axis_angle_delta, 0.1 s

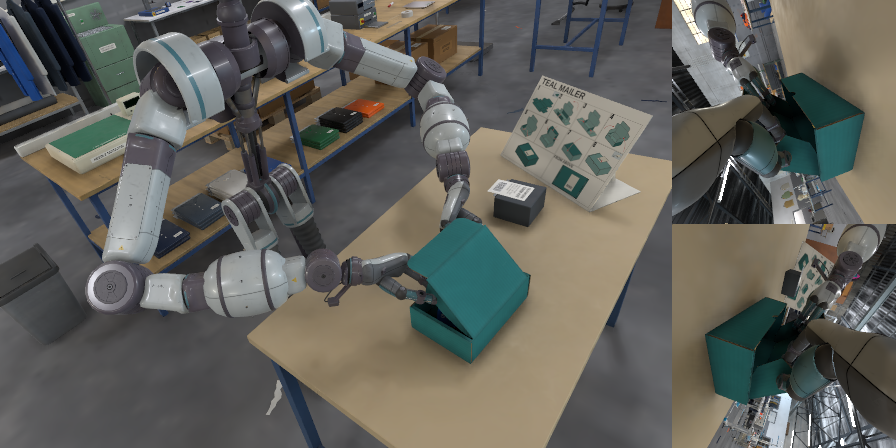R 661 -102 934, 94 10 -32, -10 100 1, 0, tips 23 50 151, 30 70 154, 6 66 151. L 674 107 935, 93 -20 -32, 21 98 0, 1, tips 22 -49 151, 29 -71 154, 6 -70 152. Base. Camera 1048 -662 1673, -61 52 -60, 73 67 -17

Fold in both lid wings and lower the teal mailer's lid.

right position: -0.6 0.3 -1.8; rotation: 0.10 -0.99 0.00 4.5; thumb: 0.1 1.5 -0.5; index: 0.0 -1.3 -0.5; middle: 0.0 0.0 0.0
left position: -0.8 -0.3 -1.7; rotation: -0.23 -0.97 0.00 4.0; gripper: 0.0; thumb: 0.2 -1.4 -0.5; index: 0.0 1.1 -0.4; middle: 0.0 -0.1 0.0
base: 0.0 0.0 0.0
